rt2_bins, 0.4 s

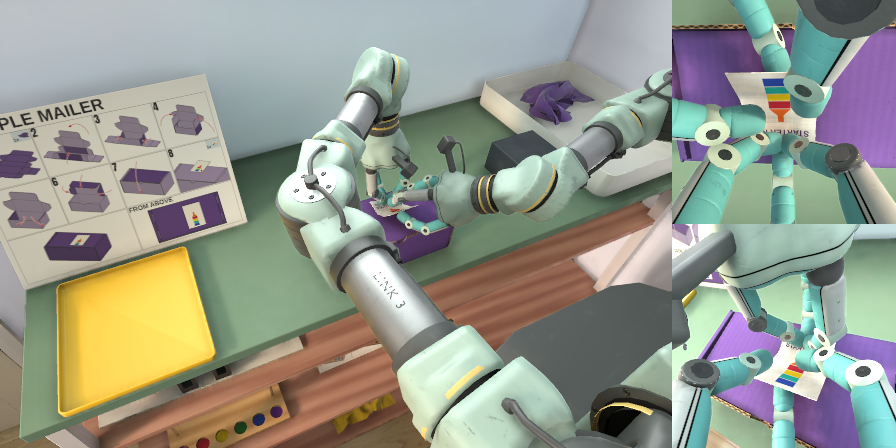R 531 40 121, 70 45 -56, 2 -79 -61, 24, tips 0 -19 146, 17 10 146, -18 10 147. L 584 45 95, -12 -6 -99, -50 87 1, 0, tips 0 4 146, 6 -5 147, -6 -5 146. Base. Camera 68 387 665, 62 -29 -73, -42 -91 0

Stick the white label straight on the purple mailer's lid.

0 122 128 129 128 128 128 212 128 128 128 128 128 128 128 128 128 128 128 128 128 128 128 255 128 128 128 128 128 128 128 128 128 128 128 128
